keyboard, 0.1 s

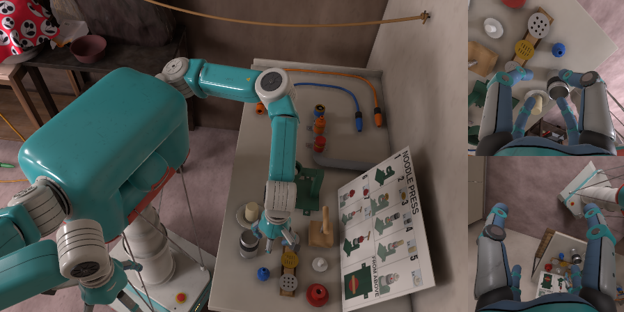R -226 772 266, 0 100 0, 52 0 85, 126, tips 0 -73 123, 72 0 123, 0 72 123, -72 0 123. L 112 984 502, 0 100 0, -29 0 -96, 53, tips 0 33 124, 33 0 123, 0 -33 123, -33 0 123. Base. Camera 1147, 1 78 63, 100 -1 0

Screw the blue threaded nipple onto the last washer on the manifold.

L> a4 f19 s10 q4
